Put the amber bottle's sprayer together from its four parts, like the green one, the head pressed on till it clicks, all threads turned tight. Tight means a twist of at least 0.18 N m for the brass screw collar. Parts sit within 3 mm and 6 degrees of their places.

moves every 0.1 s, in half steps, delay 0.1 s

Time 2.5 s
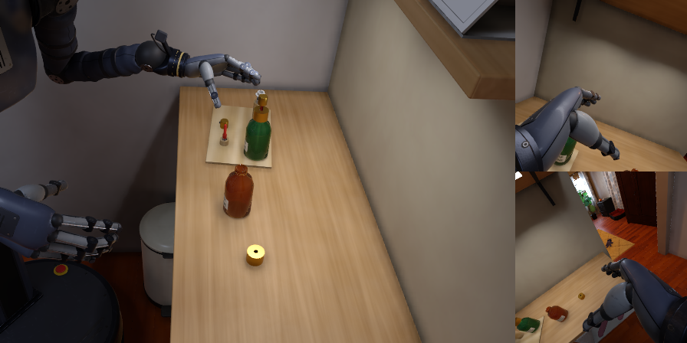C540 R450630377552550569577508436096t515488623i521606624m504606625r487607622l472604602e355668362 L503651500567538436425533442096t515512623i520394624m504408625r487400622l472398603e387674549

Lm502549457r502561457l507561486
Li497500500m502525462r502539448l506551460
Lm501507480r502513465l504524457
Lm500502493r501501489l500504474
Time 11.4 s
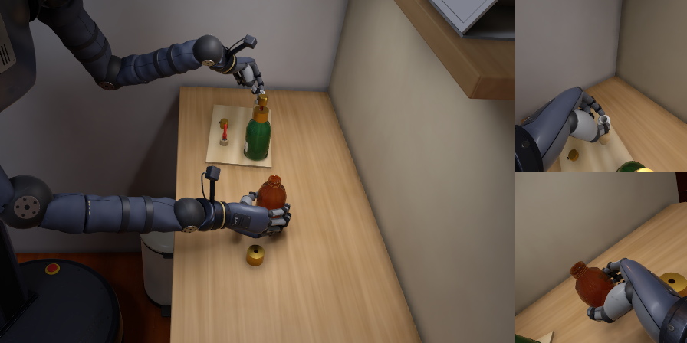C540 R528699458548534581586500449061t516509624i521584625m504586625r487585622l472583610e412661407 L521678546556583490478503403005t516467624i515438625m506456571r490460562l479461556e419675548

Rt500519498i500488499m500492499l500496500 Lm500500497r500500497l500500498
R496496502500498500500 L500492500m500500497r500500497l500500498
R489482511500494500500i500488499 L500472500
R479474527500490500500 L500446500m500500497r499499498l500499498
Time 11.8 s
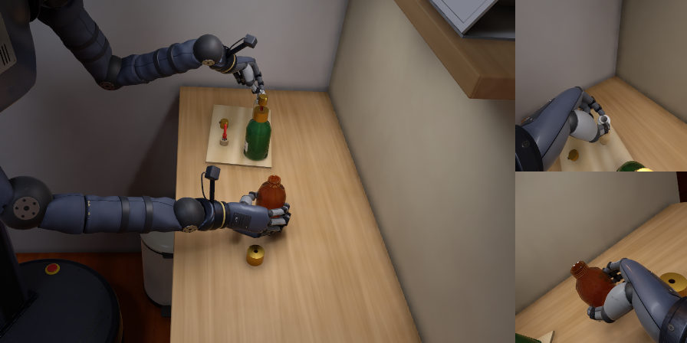C540 R528699458547534581586500450060t515509624i521583625m504585625r487585622l472580610e412661407 L521677546555583490478503403005t515467624i516437625m506456567r491460559l479460553e419675548

R463480547500484500500 L498426500e538480512
R456496556500480500500 L498412500
R463510545500482500500 L500410500m500499498r500499499l500499499
R479516525500490500500 L502408498500502500500
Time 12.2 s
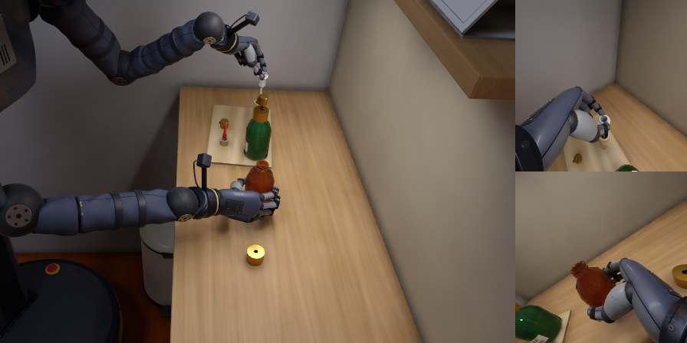C540 R520697469536534586592500461060t515509624i521583625m504585625r487585622l472580610e410663404 L521659546556582490478503403005t515467624i516437625m506456564r490459557l478459552e429671549

R491516509 L501400494500506500500e561460509
R496510502 L499402488500506500500r500498499e561456509
L496426482500506500500
R498500498500498500500 L497448476500506500500
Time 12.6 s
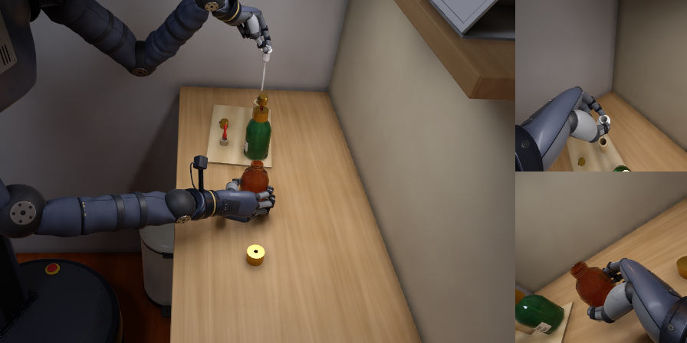C540 R518699470535534587593500463060t515509624i521583625m504585625r487585622l472580610e410662403 L521641544556582488475503403006t515467624i516437625m506455563r490458556l478458551e439664550

R500500498 L501456474500506500500e539500441
L501458474500506500500e545518376
L499460458500508500500i501509498e548514347
L497454426500510500500t501490497i501510497e547492335
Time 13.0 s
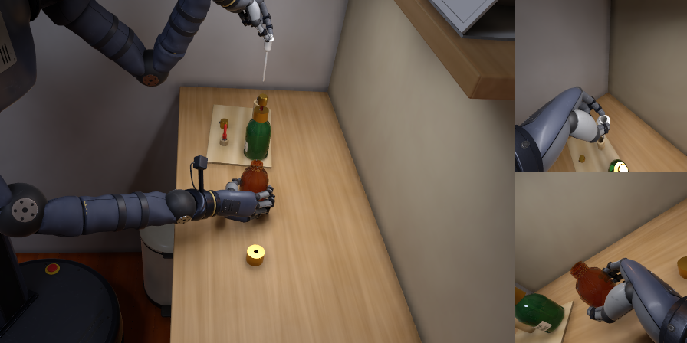C540 R519699470535534587593500463060t515509624i521583625m504585625r487585622l472580610e411661402 L520631537554582484469502405006t515467624i516437625m506455563r490457556l478458551e450664529

L496454400502512500500t502488496i502512496e535478343
L496468384502514500500t501486495i502514495e512480370
L496488380500516500500t501487496i502513496e494492402
L496506380500516500500t501493498i501507498
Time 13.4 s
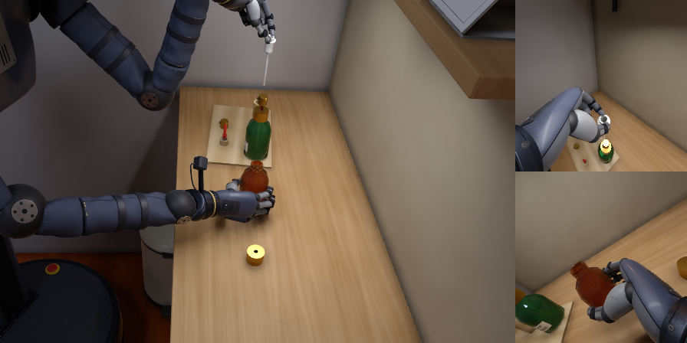C540 R518699470534534587593500463060t515509624i521583625m504585625r487585622l472580610e412661402 L520624517553583480461503408005t515467624i515438625m506455563r490457556l478458551e455660506

L496518382500516500500
L496528382500516500500t500492498i501508498e467516458
L496538384500516500500t500493498i501507498e470520482
L497550390500516500500t500491497i501509497e472524499
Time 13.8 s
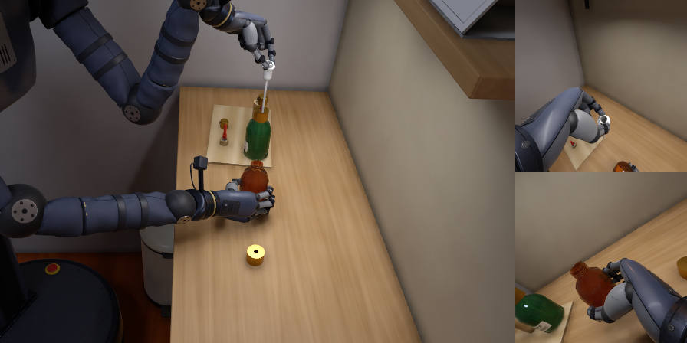C540 R518699470534534587593500463060t515509624i521583625m504585625r487585622l472580610e411661402 L519629491550583474450503413006t515467624i515438625m506455563r490457556l478458551e449662493

L496556404498514500500t501489497i502511497e478524515
L497558428498510500500t501487496i502513496e478524519
L498552454498506500500t502485495i503514495e475522511
L499534476t502486496i502514496
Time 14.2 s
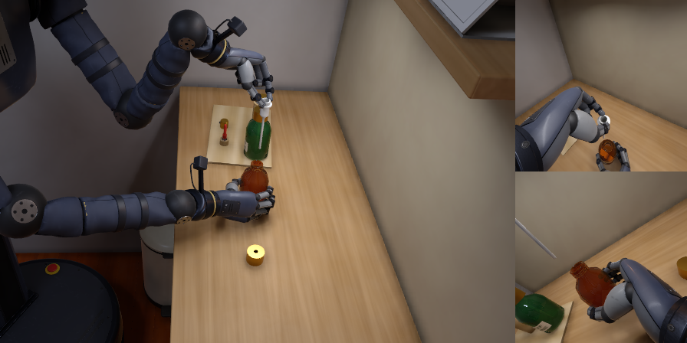C540 R518699470535534587593500463060t515509624i521583625m504585625r487585622l472580610e411661402 L518640473548583471443503418005t515467624i516438625m506455563r490457556l478458551e444667494

L499516492t501492498i501508498
L500504500500502500500t501493498i500507498
hold
hold
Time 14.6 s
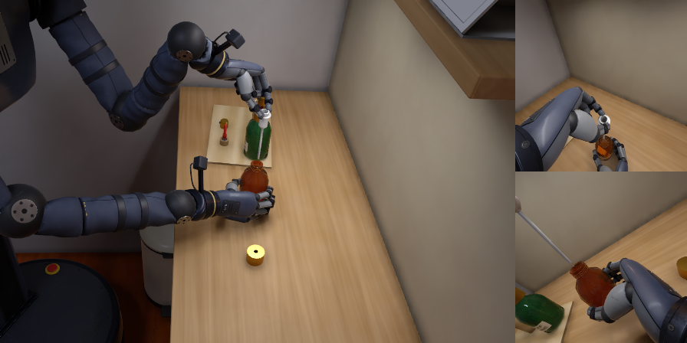C540 R518699470535534587593500463060t515509624i521583625m504585625r487585622l472580610e411661402 L518644471547582469442503418006t515467624i515438625m506455563r490457556l478458551e441669495

hold
hold
Rt499520498r501497500 L498510498
L496524497498500498500
L496540497
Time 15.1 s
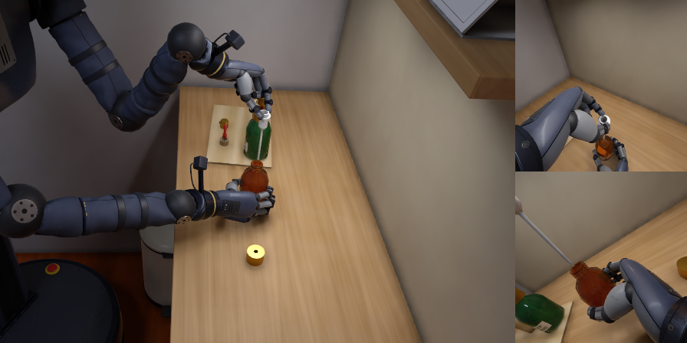C540 R518699470535534587593500463060t515509624i521583625m504585625r488585622l472580610e411661402 L518645471548582469442503418006t515467624i515438625m506455563r490457556l478458551e441669495

L498552496
L500568498
L500578500e459528529
L500570500e473522542
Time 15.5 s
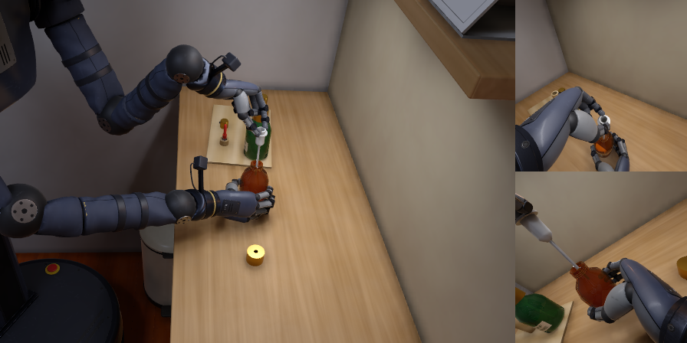C540 R518699470534534587593500463060t515509624i521583625m504585625r488585622l472580610e411661402 L517660470548582469442502418006t515467624i515438625m506455563r490457556l478458551e431676499

L500556500e487514546
L500550502e496508547
L498548500e497506545
L498540500e500504536
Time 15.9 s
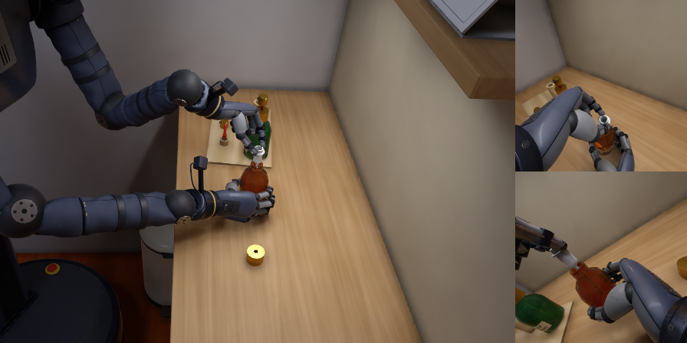C540 R518699470535534587593500463060t515509624i521583625m504585625r488585622l472580610e411661402 L517670470548582469442503418006t515467624i515438625m506455563r490457556l478458551e430678507

L500532500e499502528
L500526500e501500522
L500520500t500494499i501506499e502498520
L500512500t500498500i500502500e506496517
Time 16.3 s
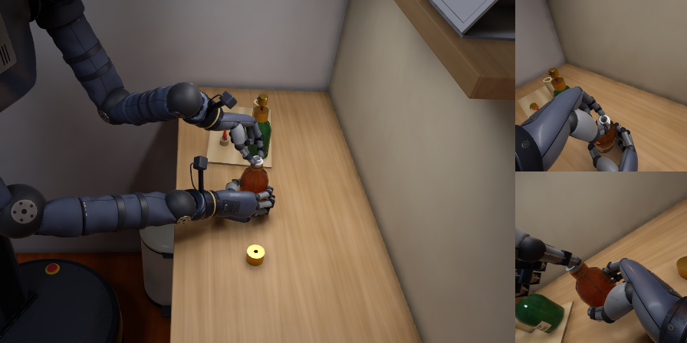C540 R518699470535534587593500463060t515509624i521583625m504585625r488585622l472580610e411661402 L517677470548582469442503418006t515467624i515438625m506455563r490457556l478458551e429679513

Lt500501500i500499500e510494513
L500500500500498500500t500502500i500498500
Rt501520498 Lt500503500i500497500
Lt500504500i500496500
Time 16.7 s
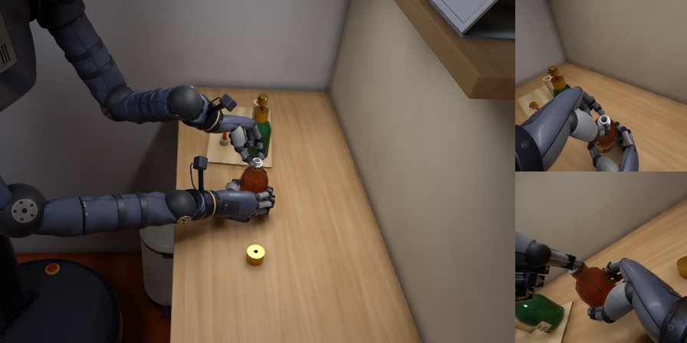C540 R518699470535534587593500463060t515509624i521583625m504585625r488585622l472580610e411661402 L517678470548582469443503418009t515469624i515436626m506455563r490457556l478458551e431678516

Lt500507500i500496500m500501505r500502504l501502502
L500500500t500505500m500501504r500501504l501503503
Lm500500506r500502507l500502505
Lm500500502
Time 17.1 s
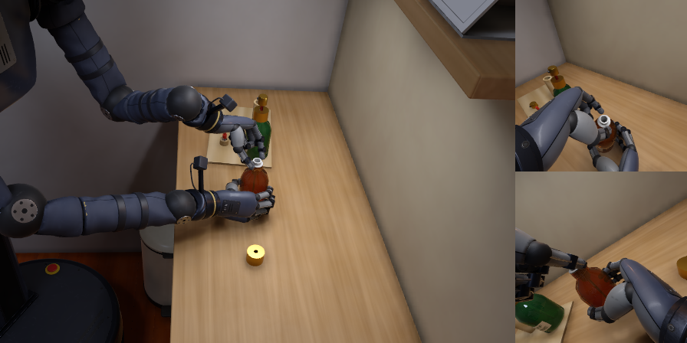C540 R518700470535534587593500463060t515509624i521583625m504585625r488585622l472580610e411661402 L517678470548582469443503418017t515475625i515431626m506456567r490459560l479461554e431678516

Lm500502504r500500503l500500502
Rt501524497i499487499m500491499r500496500 L500496500t500503500i500497500m500501504r500500502l501500502
Rt502536493i499481498m500488498r500495499 L497482508r500500502
Rt503538492i499480497r500494499 L491466525500498502500m500500502l500500502
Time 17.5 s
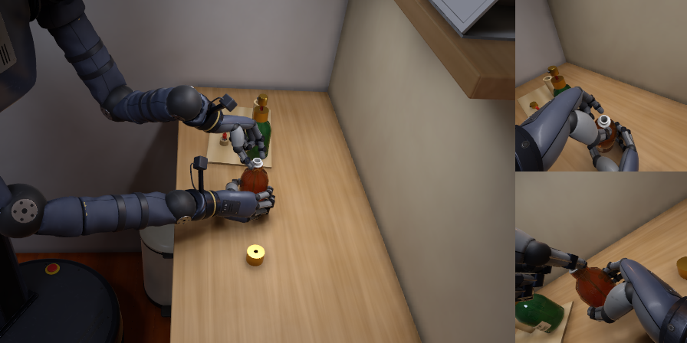C540 R518699470535534587593500463060t515509624i521583625m504585625r488585622l472580610e411661402 L517677470548582469443502418019t515477625i515429626m507457572r490459564l479461557e431678516

Rt503539491i499479497m501487498 L479470561500494502500m500499502r500500501e497500539
L467482597500492502500l500500501
L460498618500490502500
L457510624500488504500
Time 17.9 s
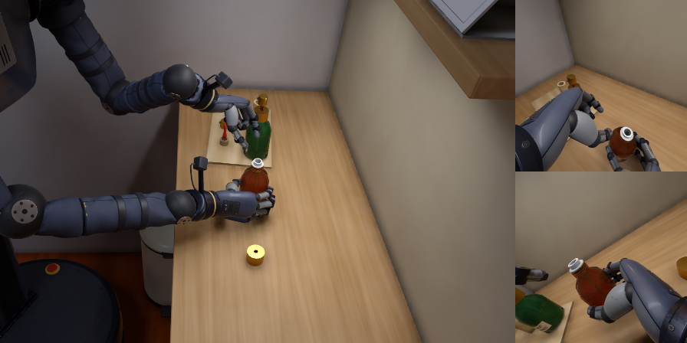C540 R518699470534534587593500463059t516510624i521583625m504585625r487584621l472580610e412661402 L512672485549582471446502416021t515478624i515428626m507457574r490459566l478461559e429678523

L456522622500488504500e435504582
L458530620500486504500e427498583
L462542615500486504500e417492577
L463552607500488502500e411488565
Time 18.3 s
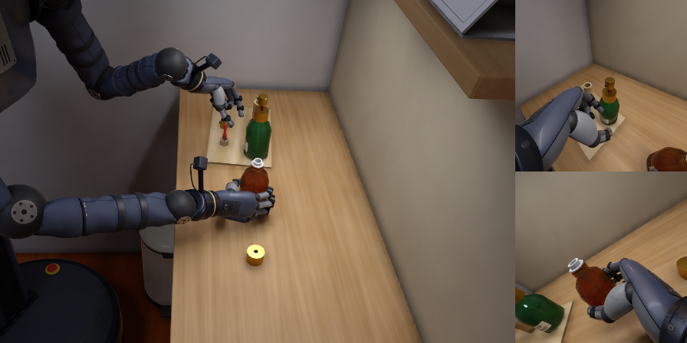C540 R518699470535534587593500463059t516510624i521583625m504585625r487584621l472580610e411661402 L503677512549584475455500411021t515478624i515428626m507456574r490459566l478461559e415679541

L470560584500490502500
Rt501538491i500478497m500486498 L480562555500492502500
L491544525
L497522508
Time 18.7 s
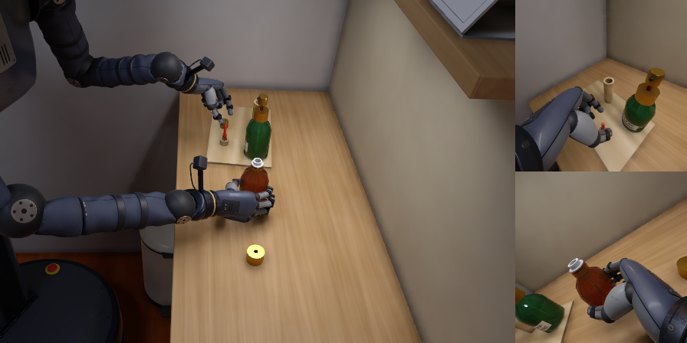C540 R518699470535534587593500463059t516510624i521583625m504585625r487584621l472580610e411661402 L498690527549584478460499408021t515478624i515428626m507456574r490459566l478461559e399677551

L500508502
hold
hold
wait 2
L500512498t500495500i500506500
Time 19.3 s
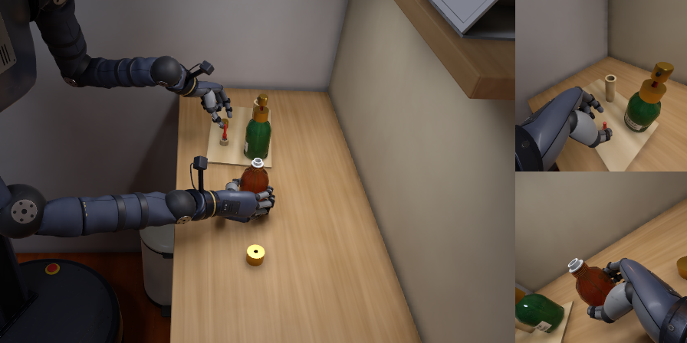C540 R518699470535534587593500463059t516510624i521583625m504585625r487584621l472580610e411661402 L498691528549584478460500408021t515478624i515428626m507456574r490459566l478461559e396677551

L500526498
L498532498t500495500i500506500
L498528500t500495500i500506500e492498503
L500516500t500496500i500506500
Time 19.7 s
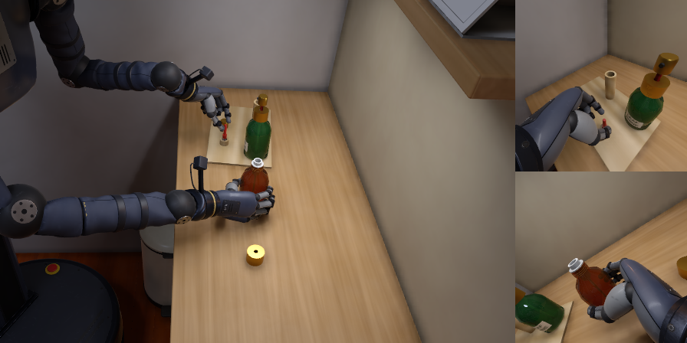C540 R518699470535534587593500463059t516510624i521583625m504585625r487584621l472580610e411661402 L498696528549584478460499408013t515473624i515434626m507456574r490459566l478461559e394678551

Lt500495500i501507500
Rt500538491 L500500500500498500500t500496500i501507500
Lt500495500i501507500
Lt499495500i500507500
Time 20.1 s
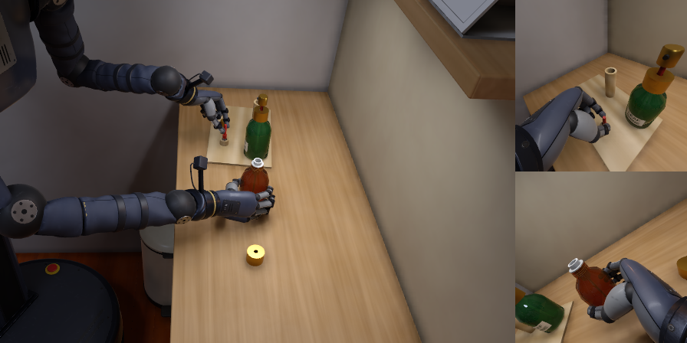C540 R518699470535534587593500463059t516510624i521583625m504585625r487584621l472580610e411661402 L498698528549584479461500408004t515468625i516442626m507456574r490459566l478461559e394678551

Lt499495500i500506499
Lt500498499
Lt501493497i501507497m500500499r500500499l500500499
Lt502487496i502510496m500500497r500500497l501500497
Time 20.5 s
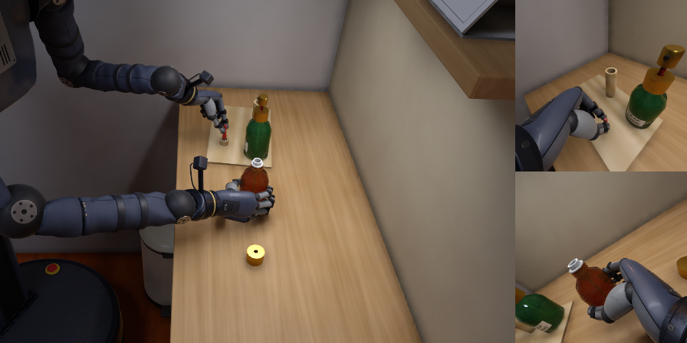C540 R518699470535534587593500463059t515510624i521583625m504585625r487585621l472580610e411661402 L498698528549584479461500408000t515466625i516447626m507456574r490459566l478461559e394678551

Lt502485495i502509496
L500496500m500500497r500500497l501499497
L500482500t502486496i501507497m500500497r500500497
L502464498i501507497m500500497l500499498
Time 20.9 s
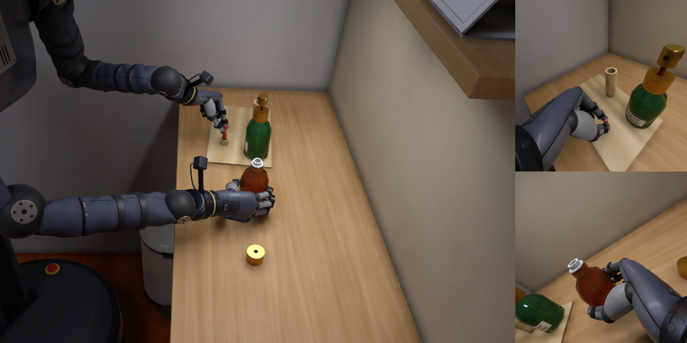C540 R518699470535534587593500463059t515510624i521583625m504585625r487584621l472580610e411661402 L498697528549584479461500408000t515467625i517450625m507456571r490460563l479461556e394678551

L505446487500502500500i501507497m500500497r500500497l500500498
L511432471500504500500e547500492
L521424443500508500500i501507497m500500497r500499497l500499498e576504477
L530420418500510500500e597506456
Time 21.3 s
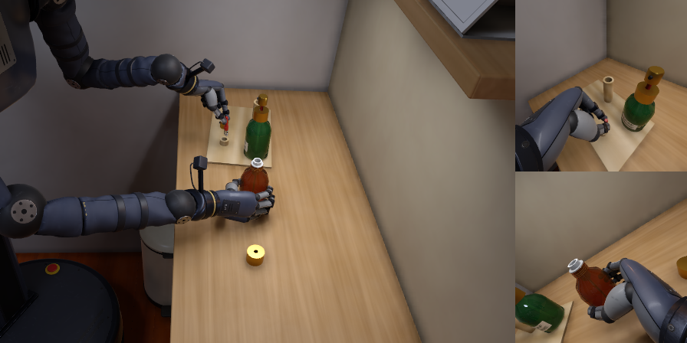C540 R518699470535534587593500463059t515510624i521583625m504585625r487585621l472580610e411661402 L499687525549584478460500408000t515467625i517450625m507456567r490460559l479460553e400678550

L534424401502512500500m500500497e605502439
L536430395500512500500m500499498r499499499l500499499e604494429
L537436393500514502500e599488422
L539442389500514500500e593480418
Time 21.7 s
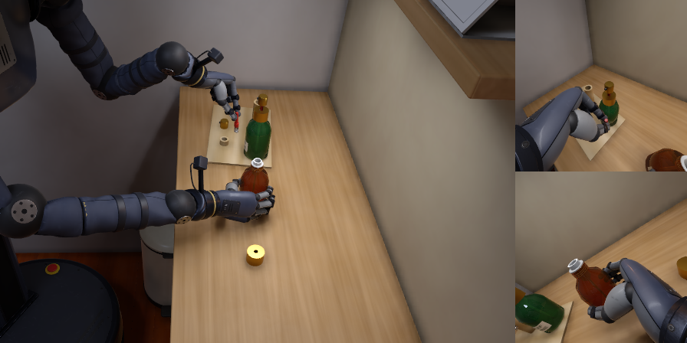C540 R518699470535534587593500463059t515510624i521583625m504585625r487585621l472580610e411661402 L506669503547584474452500412000t515467625i517450625m507456564r490458557l478459551e427678534

L541450386500512500500t503486496m500500499r500499499
L539460387498512500500
L534482401498510500500
L527504422500508500500
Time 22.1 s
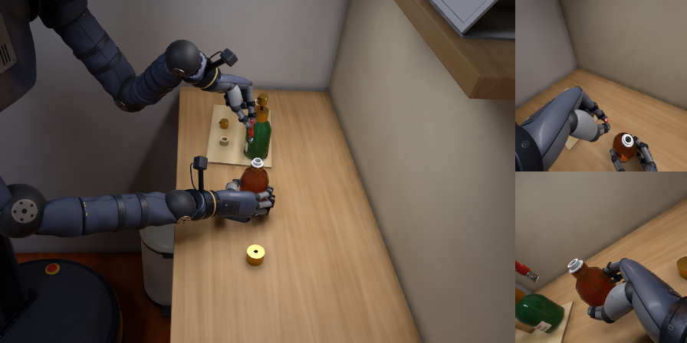C540 R518699470535534587593500463059t515510624i521583625m504585625r487585621l472580610e411661402 L514660481544585471445500416000t516467625i517450625m507455563r490457556l478458551e439673520

L515514458
L504512485
L500508500
hold
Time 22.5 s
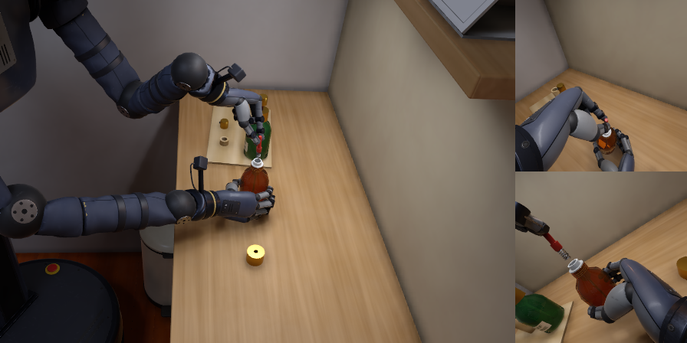C540 R518699470535534587593500463059t515510624i521583625m504585625r487585621l472580610e411661402 L517662471543585470442500418000t516467625i517450625m507455563r490457556l478458551e441672512

hold
hold
hold
L500504504494500501500i501506497
L503508508488500503500
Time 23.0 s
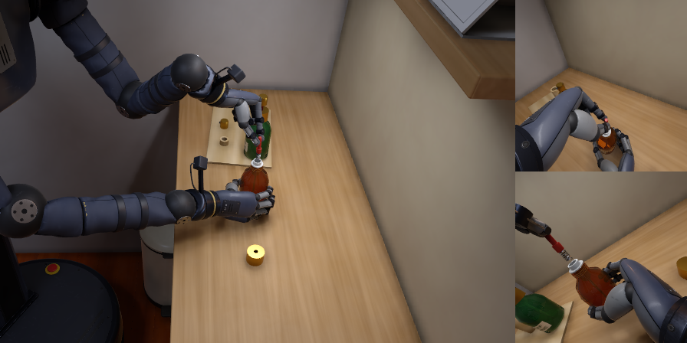C540 R518699470535534587593500463059t515510624i521583625m504585625r487585621l472580610e411661402 L517662471543585469442500418000t516467625i517450625m507455563r490457556l478458551e441672513

L503518508491500505500e491506511
L502528504494500503500
L500534502
L500534502498500500500
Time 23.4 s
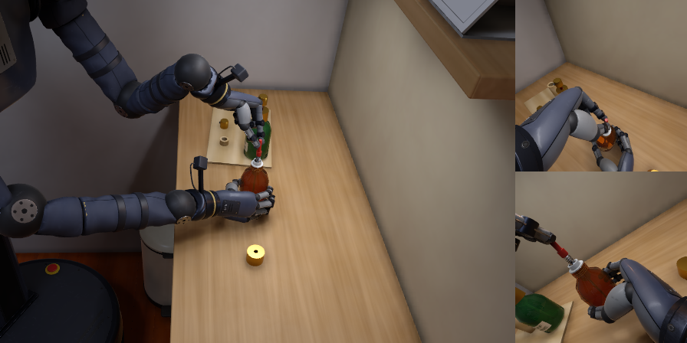C540 R518699470535534587593500463059t515510624i521583625m504585625r487585621l472580610e411661402 L518666472541584464442494419000t516467625i517450625m507455563r490457556l478458551e439674514

L500530500
L500522500
L498512500
hold
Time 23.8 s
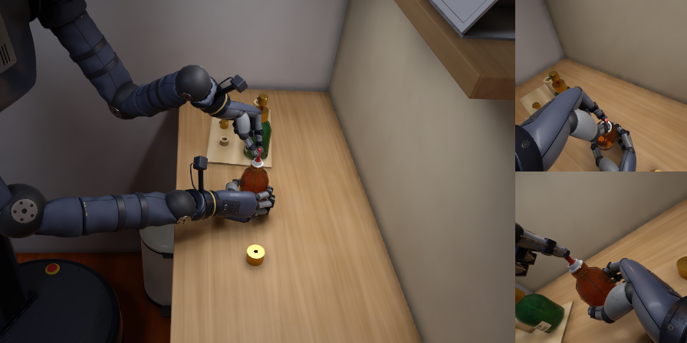C540 R518699470535534587593500463059t515510624i521583625m504585625r487585621l472580610e411661402 L518672472541583463442493419000t516467625i517450625m507455563r490457556l478458551e435676516

hold
Lt503485495i501505497
Li500503499
Lt502491498i499497501m500501504
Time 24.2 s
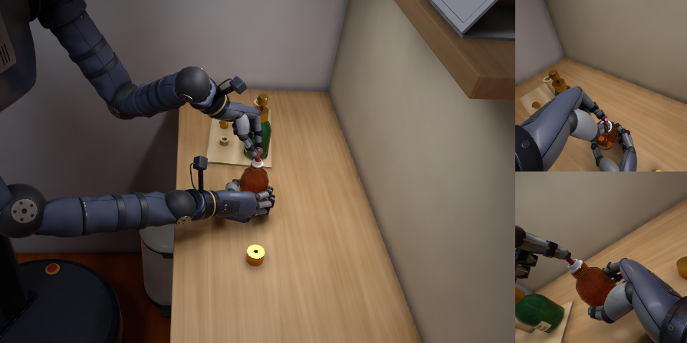C540 R518699470535534587593500463059t515510624i521583625m504585625r487585621l472580610e411661402 L518672472541583463442493419000t516467625i517449625m507455563r490457556l478458551e435676516

Lt500509502i499476504m499502521r500500501
Lt499529503i502461502m498485550r500500503l501501502
Lt498544499i506458498m499453554r500503505l501501503
Lt499535496i505469495m501444536r500501505l500501504
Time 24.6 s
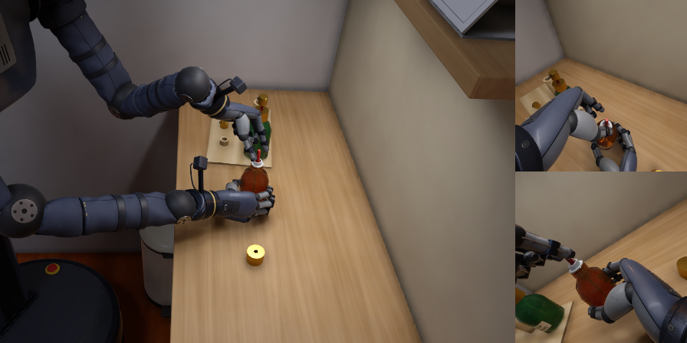C540 R518699470535534587593500463059t515510624i521583625m504585625r487585621l472580610e411661402 L518672472541583463442493419034t516484628i517418629m505451603r490458558l479459552e435676516

L500500500t500520495i505484496r500501503l500501503
Lt500508498i503490497m501481500r500500502l501502504
Li502493498m500489500r500500502l501502503
Lm500492500r500500502
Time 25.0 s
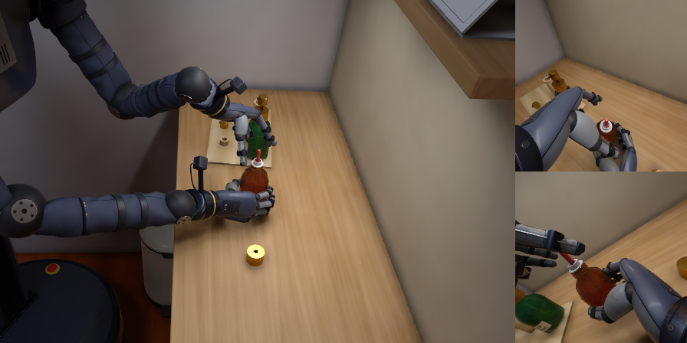C540 R518699470535534587593500463059t515510624i521583625m504585625r487585621l472580610e411661402 L518672472541583463442493419096t515512623i523399626m506399625r490459563l479461557e435676516

Rt502538491m500486497r501494500 Lr500500502l500500501
Li500501500m500501500r500501502l500499501
L500486498t500491501i500510501m500510500l500499501
L500466498502502502500t500489501i500513501m500512500r500500501
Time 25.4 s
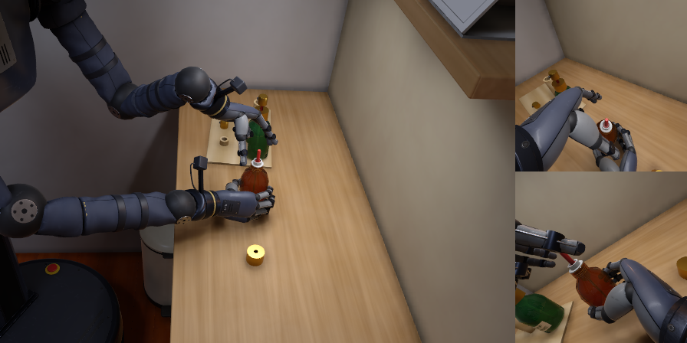C540 R518699470535534587593500463059t515510624i521583625m504585625r488585621l472580610e411661402 L518672472541583463442493419096t515512623i524397625m506395625r490460565l479461559e435676516

L502452484505504505500t500487501i500512500m500511500
L503452459509508509500t500491500i500506500m500506500
L506474431514512512500i500501500r500500499e548464448
L507506407518516518500t500497500i500503500m500503500r499500500e541464439
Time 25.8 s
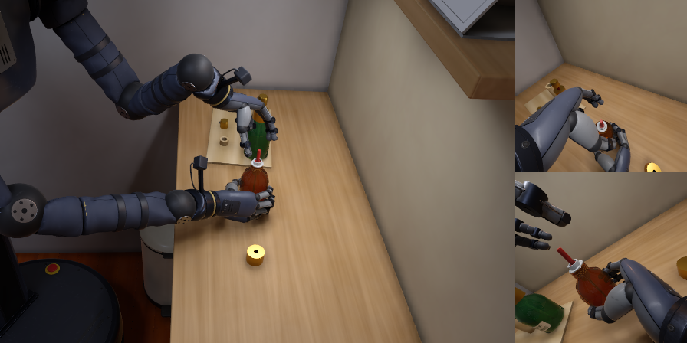C540 R518699470535534587593500463059t515510624i521583625m504585625r488585621l472580610e411661402 L518663466536587466439494421072t515497624i524410626m506408625r490460566l479461559e441672510

L508538396521518520500t500497500m500505500r499500500e528466432
L508556398523520521500t500498500i500499500m500501500r500500501
L507568407525520521500t500493500i500501500m500502500r501500499l500500499
L506576413526522519500t500499500i500501500r501500500l501500500e515466440
